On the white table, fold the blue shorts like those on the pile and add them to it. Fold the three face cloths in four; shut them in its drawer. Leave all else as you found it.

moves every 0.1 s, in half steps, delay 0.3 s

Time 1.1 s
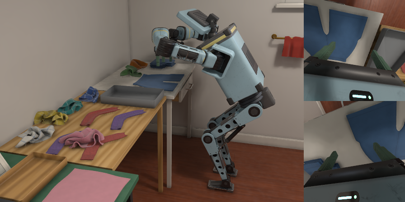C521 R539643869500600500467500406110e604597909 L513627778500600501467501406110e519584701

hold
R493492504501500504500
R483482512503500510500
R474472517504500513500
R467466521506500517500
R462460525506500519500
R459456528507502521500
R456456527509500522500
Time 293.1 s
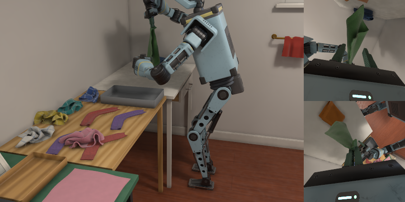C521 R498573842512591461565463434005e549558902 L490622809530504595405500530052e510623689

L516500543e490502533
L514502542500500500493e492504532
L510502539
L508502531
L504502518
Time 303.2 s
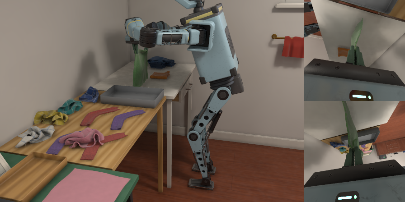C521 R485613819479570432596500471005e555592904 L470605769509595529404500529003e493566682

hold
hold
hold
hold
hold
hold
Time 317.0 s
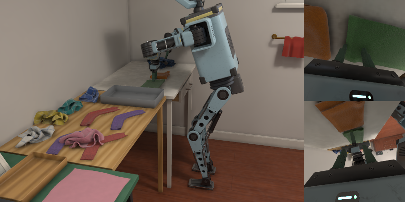C521 R518637859477562425596500471050e603589921 L501670819495600502472500404044e493595744

L500506500
L500506500
L500508500
L500506500
L500506500
L500506500500500500495
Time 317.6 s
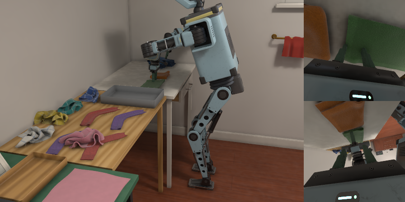C521 R518637859477562425596500471050e603589921 L501671819495600502472500404044e493596744

L500506500
hold
L500506500500500500497
hold
hold
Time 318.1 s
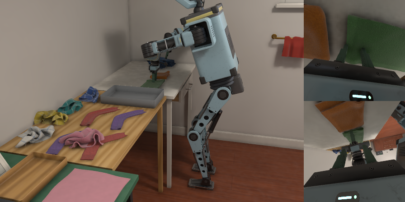C521 R518637859477562425596500471050e603589921 L501672819495600502472500404039e493597744

L499506498500500500496
hold
hold
hold
L500506500499500498494
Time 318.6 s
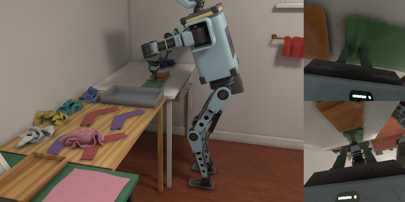C521 R518637859477562425596500471050e603589921 L501672819495600502472500404033e493597744

hold
hold
hold
L499506498500500500494
hold
hold
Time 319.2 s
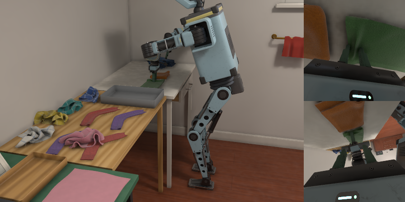C521 R518637859477562425596500471050e603589921 L501672819495600502472500404028e493597744

hold
L500506500500500500494
hold
hold
hold
L501506497500502500493
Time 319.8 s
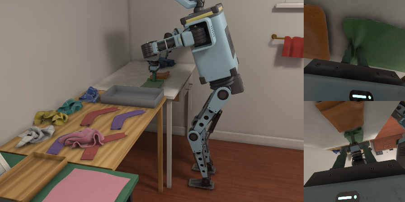C521 R518637859477562425596500471050e603589921 L501672819495600502472501404018e493597744

hold
hold
hold
L499506498498500501495
hold
L500508500
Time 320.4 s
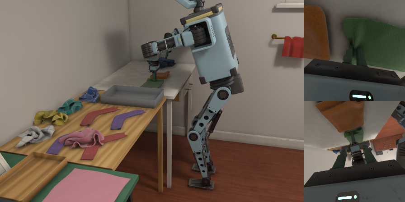C521 R518637859477562425596500471050e603589921 L501672819495600502472501404013e493597744

hold
L501506497500500500495
hold
L500506500500500500495
L500506500500500500495
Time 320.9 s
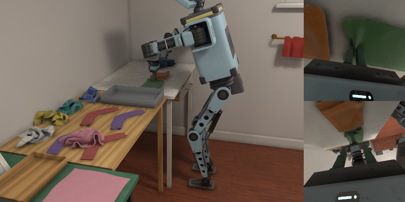C521 R518637859477562425596500471050e603589921 L501672819495600502472500404009e493596744

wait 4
L499492498498500501500
L499482496
L499476496497500499500
L498472494496498499500
L498468494494500502500
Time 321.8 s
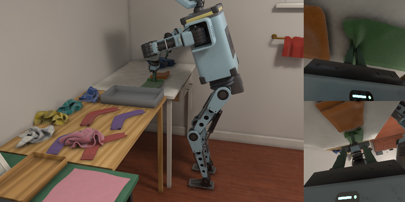C521 R518637859477562425596500471050e603589921 L501671819494600501471499404009e493595744

L498468492496500501500
L496468489
L495468485503500497500
L496468480506500498500
L494468475506500498500
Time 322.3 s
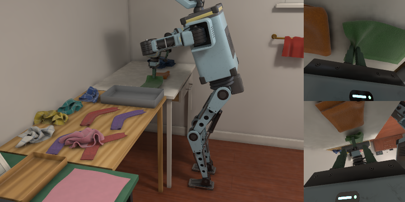C521 R518637859477562425596500471050e603589921 L500662817494600498472496404008e491591743

L491470471506500498500e486478458
L489472468508500498500
L491478467508500498500
L491484467509500495500
L489484466511500496500
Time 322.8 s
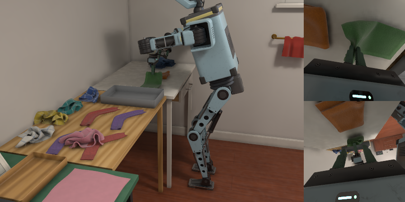C521 R518637859477562425596500471050e603589921 L498654810495600503472501404008e487586732

L490486463513500496500
L490490461515502495500
L490492461513502496500
L488494464513500496500
L489498466513500496500
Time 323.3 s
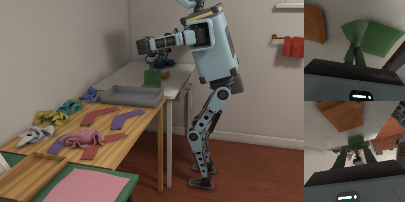C521 R518637859477562425596500471050e603589921 L495649801499599513471512405008e486586715

L491502465515500495500
L492504469515500495500
L493508471515502495500e514502447
L493510471513502496500
L491510473511500496500
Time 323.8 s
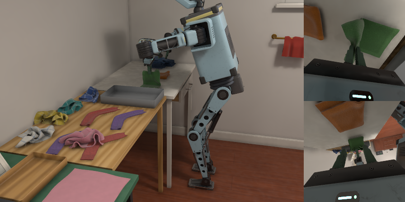C521 R518637859477562425596500471050e603589921 L492648791503596526472526408008e489588697

L494512475511500496500
L494514477511500496500
L494512481510500497500
L496506489506500498500
hold
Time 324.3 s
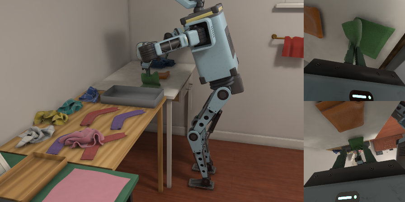C521 R518637859477562425596500471050e603589921 L490651783506593537472538412008e494589685

L500502500
hold
hold
hold
L498504494502500499500
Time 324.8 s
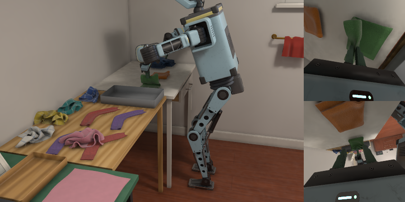C521 R518637859477562425596500471050e603589921 L489652781507591540472541413008e495590683

L494512489504500499500
L491518486506502498500
L493518485508502498500
L493520485506500498500
L493524485506500498500
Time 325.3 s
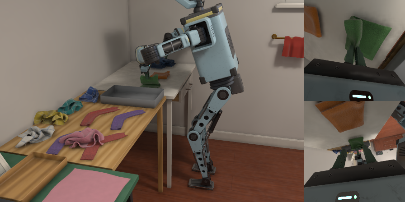C521 R518637859477562425596500471050e603589921 L488655779508590542472543414008e497591681

L496526489
L497524490504500501500
L497522490504500501500
L498520492504500499500
L499512498
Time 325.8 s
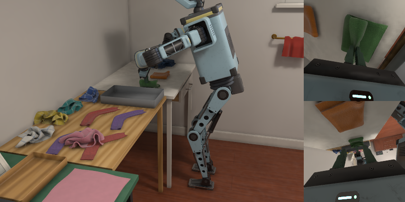C521 R518637859477562425596500471050e603589921 L486661776509588546472547416008e500594677

hold
hold
hold
L499498498500500500510
L497496499500500500520
L497494497
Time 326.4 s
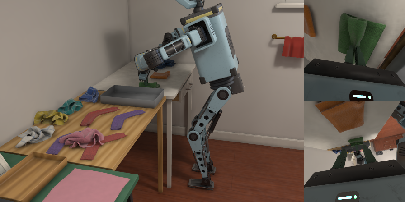C521 R518637859477562425596500471050e603589921 L486664775510587548472548417008e500595676

L499494496
L497494490
L494492483500500500505
L493488479
L493484477
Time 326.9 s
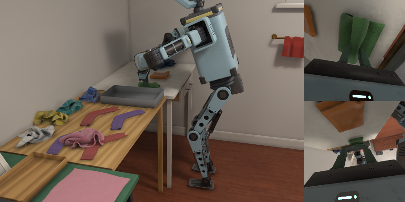C521 R518637859477562425596500471050e603589921 L486663774510587548472548417028e501594675

L493482477
L495480478
L494476481
L494474483502500499503
L495474485e506480485
